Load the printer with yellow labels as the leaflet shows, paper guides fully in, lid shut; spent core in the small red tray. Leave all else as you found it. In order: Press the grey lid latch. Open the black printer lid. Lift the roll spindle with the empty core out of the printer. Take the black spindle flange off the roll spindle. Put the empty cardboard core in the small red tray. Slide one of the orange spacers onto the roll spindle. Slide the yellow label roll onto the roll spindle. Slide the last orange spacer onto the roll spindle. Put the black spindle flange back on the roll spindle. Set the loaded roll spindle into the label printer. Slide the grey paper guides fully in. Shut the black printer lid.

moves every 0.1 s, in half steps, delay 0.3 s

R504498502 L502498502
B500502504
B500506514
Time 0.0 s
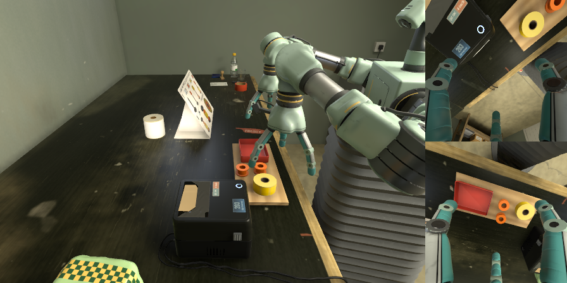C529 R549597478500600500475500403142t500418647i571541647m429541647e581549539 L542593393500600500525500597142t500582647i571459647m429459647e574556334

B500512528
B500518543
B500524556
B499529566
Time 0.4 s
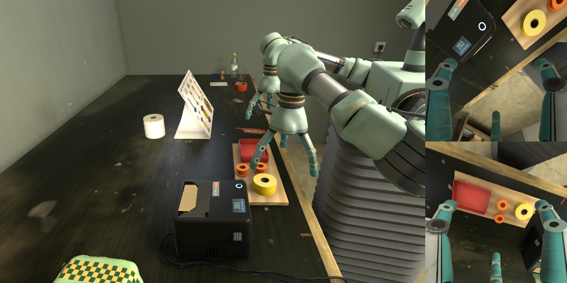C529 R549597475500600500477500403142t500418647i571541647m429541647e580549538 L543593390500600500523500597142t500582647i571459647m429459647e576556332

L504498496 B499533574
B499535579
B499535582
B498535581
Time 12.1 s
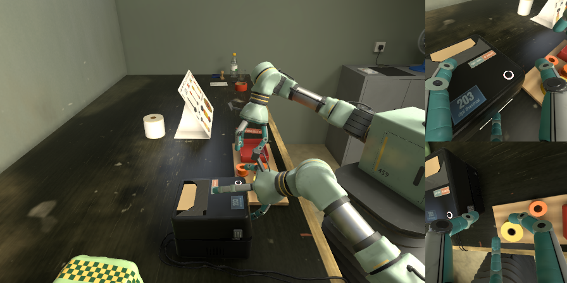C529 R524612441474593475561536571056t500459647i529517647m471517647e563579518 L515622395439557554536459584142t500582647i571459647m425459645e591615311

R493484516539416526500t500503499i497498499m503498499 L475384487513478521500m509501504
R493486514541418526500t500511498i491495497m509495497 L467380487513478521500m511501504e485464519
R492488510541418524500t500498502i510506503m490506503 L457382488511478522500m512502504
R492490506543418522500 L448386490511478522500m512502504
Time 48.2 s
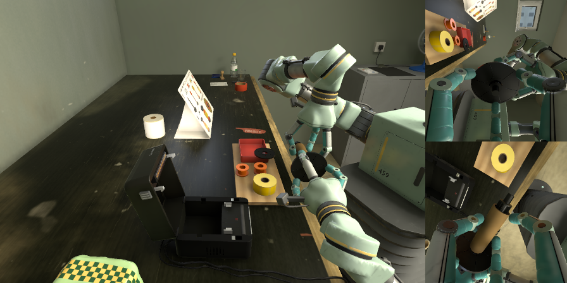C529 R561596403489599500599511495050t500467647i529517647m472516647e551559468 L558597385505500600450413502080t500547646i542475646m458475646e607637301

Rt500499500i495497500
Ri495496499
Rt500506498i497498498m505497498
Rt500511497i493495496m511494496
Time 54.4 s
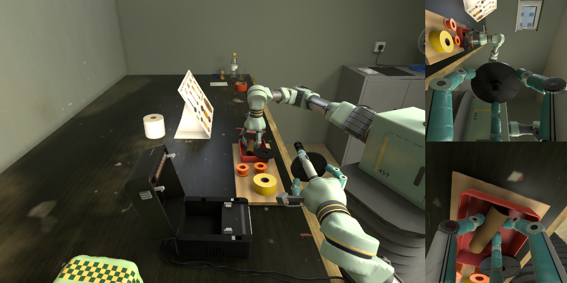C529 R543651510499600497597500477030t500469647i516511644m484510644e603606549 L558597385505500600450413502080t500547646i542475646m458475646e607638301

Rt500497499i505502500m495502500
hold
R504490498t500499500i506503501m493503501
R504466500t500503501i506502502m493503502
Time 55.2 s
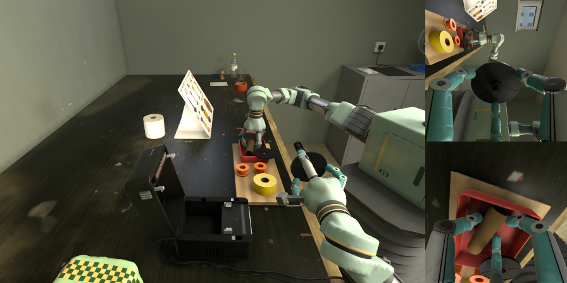C529 R543652510499600497597500477045t500464647i524515645m476515645e603606549 L558597385505500600450413502080t500547646i542475646m458475646e607638301

R506450452502462500500
R505470434502448500500m499500500
R505482424502440500500
R506488418502436500500
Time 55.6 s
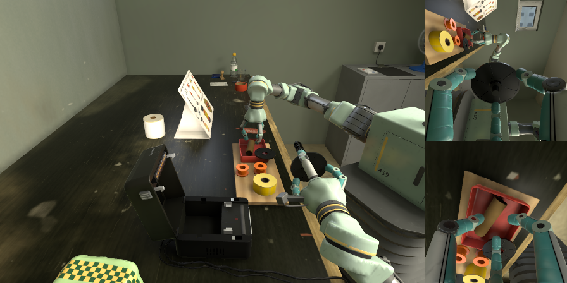C529 R543640509499600497598500481048t500467647i527516646m473516647e600603548 L558597385505500600450413502080t500547646i542475646m458475646e607638301

R506492416502434500500e455460474
R506492416500432500500i501500500
R506492416500432502500
R506492416500432502500
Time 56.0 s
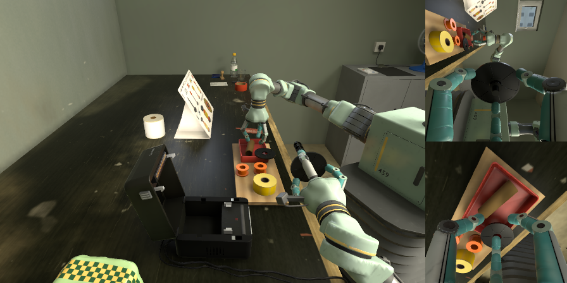C529 R544637499500600498600500509049t500467647i528516647m472516647e594598545 L558597385505500600450414502080t500547646i542475646m458475646e607638301

R506494416500432502500
R506494416500432500500
R506494416500432500500
R506494414502434500500
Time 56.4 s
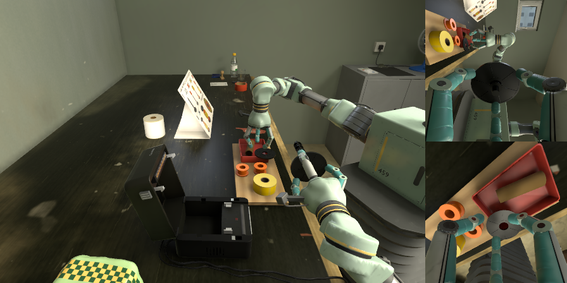C529 R544636487500600499590501543050t500467647i529516647m472516647e587592541 L558597385505500600450414502080t500547646i542475646m458475646e607637301

R506494418502436500500
R507494440500452500500
R506494464
hold
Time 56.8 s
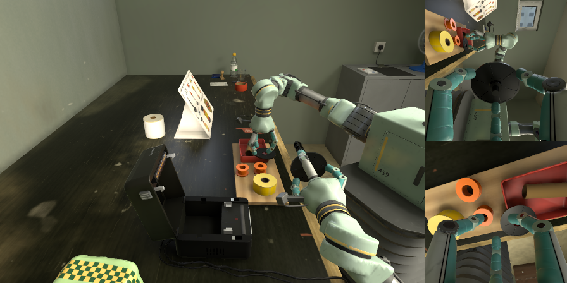C529 R544635474500600500570500571050t500467647i529516647m472516647e578587535 L558597385505500600450414502080t500547646i542475646m458475646e607637301

hold
R502498498
hold
hold
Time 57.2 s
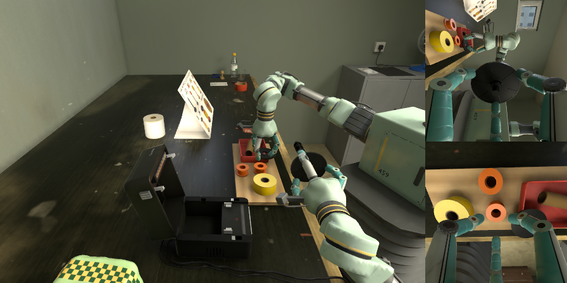C529 R545635467500600500554500584050t500467647i529516647m472516647e574584530 L558597385505500600450414502080t500547646i542475646m458475646e607637301

hold
hold
hold
hold
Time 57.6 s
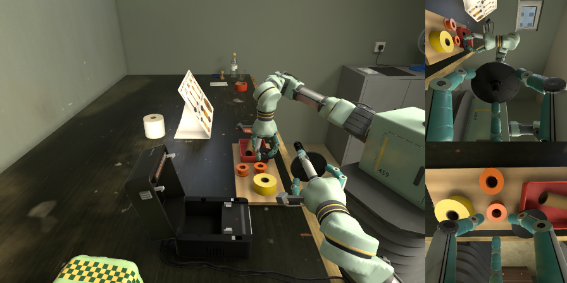C529 R545635466500600500554500584050t500467647i529516647m472516647e573584530 L558597385505500600450414502080t500547646i542475646m458475646e607637301

hold
R502498500
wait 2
R502528502502500502500t500493500i506504500m494503500e498504500
R502556502
R502576502i504503500m495503500
R502578500
R502570500
R502560500
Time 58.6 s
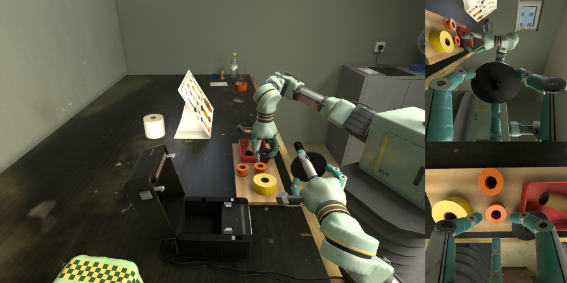C529 R545638467500600500554500584059t500462647i533519647m468518647e574585530 L558597385505500600450413502080t500547646i542475646m458475646e607637301

R502540500
hold
hold
hold
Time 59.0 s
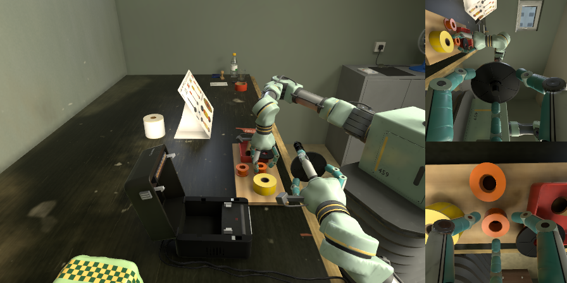C529 R544650467500600501554500584063t500460647i534520647m466520647e573589531 L558597385505500600450414502080t500547646i542475646m458475646e607637301

hold
hold
Rt500506500i496497500m505497500
R502494498
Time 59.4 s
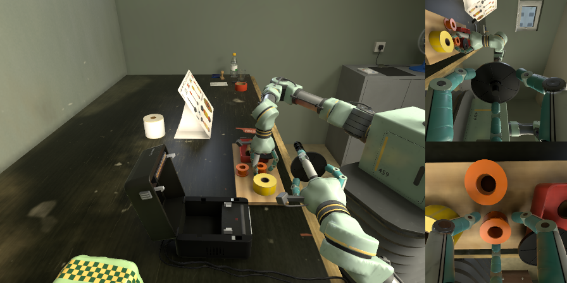C529 R544653467500600500554500584063t500460647i534520647m466520647e573590531 L558597385505500600450413502080t500547646i542475646m458475646e607637301

Rt500506500i496497500m505497500
Rt500506500i496497500m505497500
Rt500506500i496498500m505497500
Rt500506500i495498500m505497500
Rt500506500i495498500m505497500
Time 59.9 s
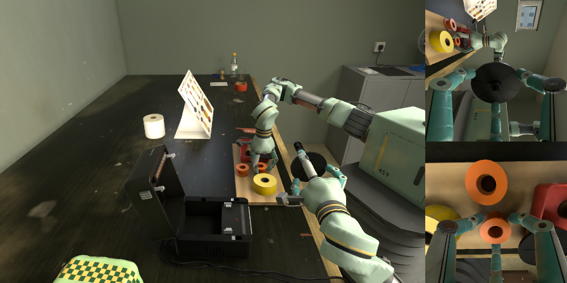C529 R544652467500600500554500584051t500467647i530517647m471517647e573590531 L558597385505500600450414502080t500547646i542475646m458475646e607637301

Rt500506500i496497500m505497500
Rt500506500i496497500m505497500
Rt500501500i496497500m501500500
Rt500506498i493496498m507496497
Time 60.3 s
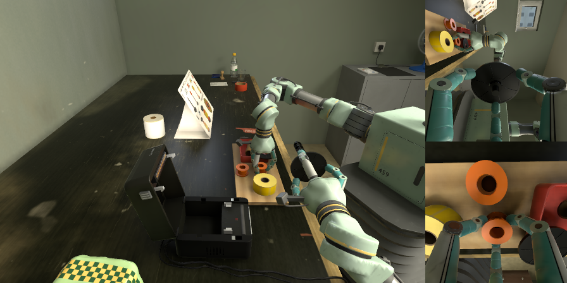C529 R544652467500600500554500584038t500475647i524514647m477513647e573590531 L558597385505500600450414502080t500547646i542475646m458475646e607637301

Rt500517492i480489490m521488489
Rt500522489i475486485m527484484
R504494500t500519490i475486485 L504498500502500500500
R504472500t500518491 L504498500510500500500
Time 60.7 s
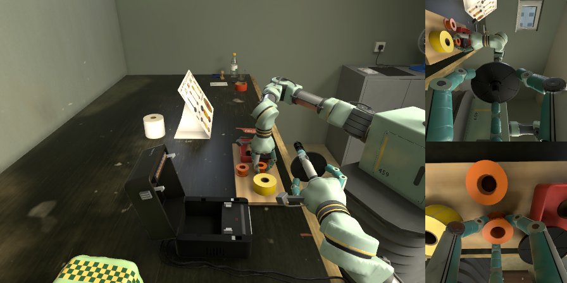C529 R544652467500600500554500584032t500478647i522512647m479513647e573590531 L558597385505500600450414502080t500547646i542475646m458475646e607637301

R504446498498500500500t500517492 L504500500520500499500
R508418492492500500500 L502500500528500499500
R511400481484500501500 L502500498532500499500
R521382467470500501500 L502500498534500498500
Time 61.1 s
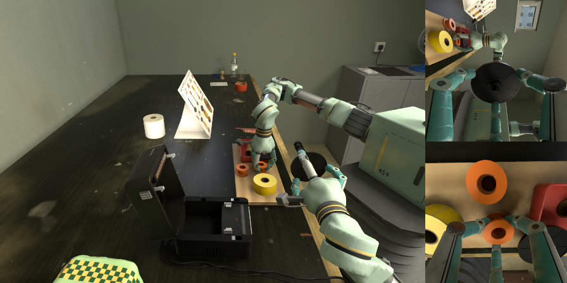C529 R544651467500600500554500584029t500481645i521512646m480512646e573590531 L558597385505498600450414501080t500547646i542475646m458475646e607638301

R528370457458500502500 L504500500534500500500
R534362448450500502500 L504502500534500498500
R536358444446500502500t500519490i472485483m529483481e529486519 L504502500534500500500
R535358440444500503500t500522488i469483480m532481478e525486515 L504500500534500498500
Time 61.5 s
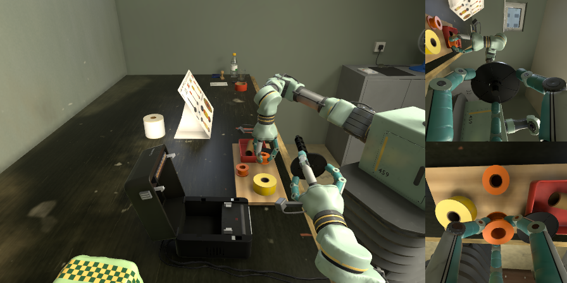C529 R546637464499600491554508584029t500481645i521512646m480512646e575587532 L558597385505482598449415487080t500547646i542475646m458475646e609646305

R537358438442500501500t500524486i467482476m535480474e523486513 L502500500532500499500
R537360436440500501500t500524487m535480475 L502500500524500499500
R539360436440500501500
R539362436438500503500
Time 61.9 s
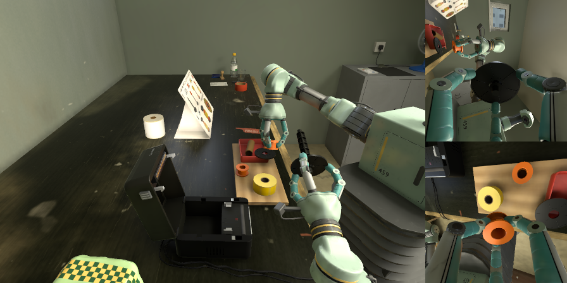C529 R550616455497594465553531579028t500481645i520512646m480512646e579585535 L558597385505465594448419473080t500547646i542475646m458475646e611655312

R539366434440500503500
R537376432442500503500
R533394432450500502500
R525422431460500500500
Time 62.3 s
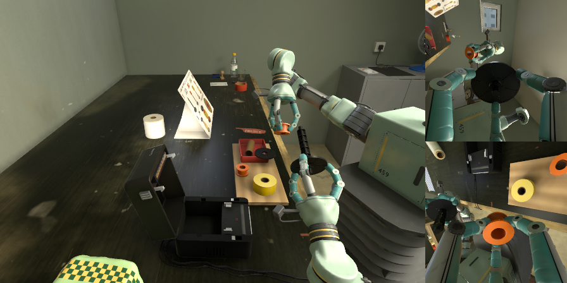C529 R556595445496578438553554565028t500481645i520513646m480512646e582583537 L558597385504458591448421466080t500547646i542475646m458475646e612660316

R517450429474498499500
R511476427484498501500
R505494430t500521489i469483479m533482477e469476469
R504500448496500500500t500515493i476487486m527486484e479480479
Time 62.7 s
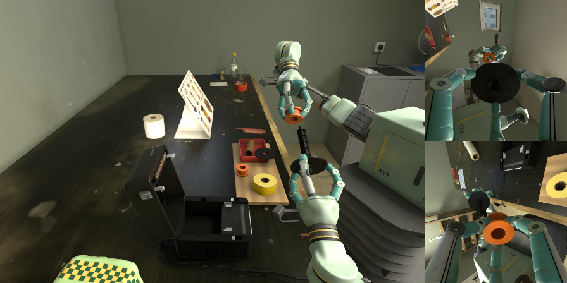C529 R560580434495561421552569550028t500481645i520513646m480512646e582582536 L558597385504458591448422466080t500547646i542475646m458475646e612660316

R503502468
hold
Ri475487485
hold
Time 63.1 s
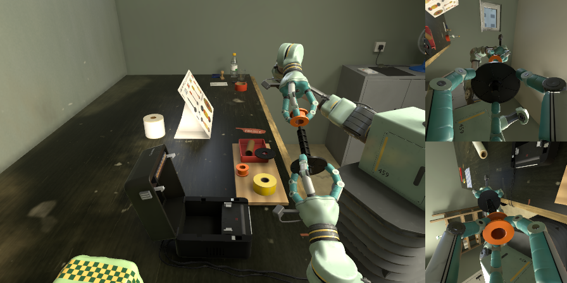C529 R560578424496557418552571547029t500481645i520513646m480512646e578579532 L558597385504458591448422466080t500547646i542475646m458475646e612660316

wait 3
R501500486504498498500
R499504472510496498500
R498508462512494495500
R498510460512494495500
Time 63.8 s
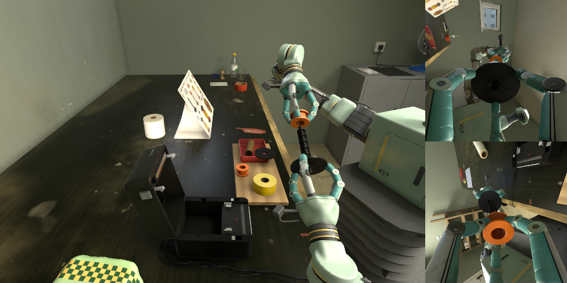C529 R560578423496557418552571547029t500481645i521513646m480512646e577578532 L558597385504458591448421466080t500547646i542475646m458475646e612660316

R498508466
R501506474
R503506484502500500500
R504506492 L504496500
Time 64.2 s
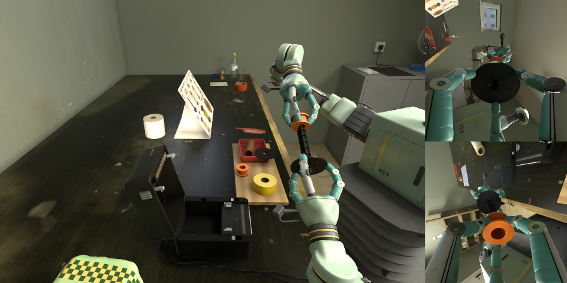C529 R560580419499561420552568551029t500481645i521513646m480512646e573575527 L558597385504458591448422466080t500547646i542475646m458475646e612660316

R504508498500500500500
R502506500496500500500
R502506502488500501500
R502504502482500501500
